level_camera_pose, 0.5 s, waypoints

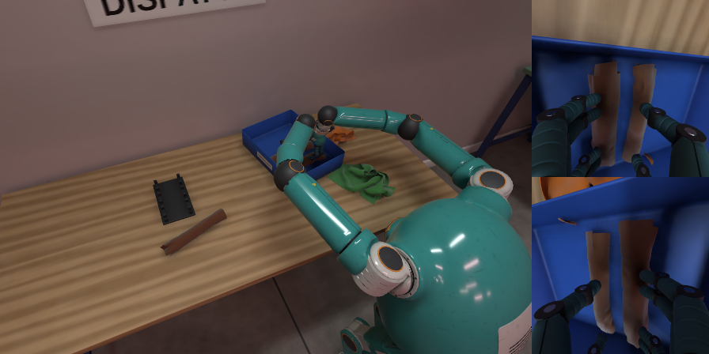R 187 911 1035, -18 94 28, 53 34 -78, 53, tips 0 -36 145, 12 34 147, -12 34 146. L 102 909 978, -18 95 27, -54 -33 78, 53, tips 0 36 145, 12 -35 147, -12 -34 147. Base. Camera 977, 1 72 69, 100 -1 0
R547728509482594528553534422053t500500500i500500500m500500500 L525727494482595527446467578053t500500500i500500500m500500500 B500500500

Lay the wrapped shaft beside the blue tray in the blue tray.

R546731510483595527554533422053 L525731495482594528446466577053t500501500 B500501500
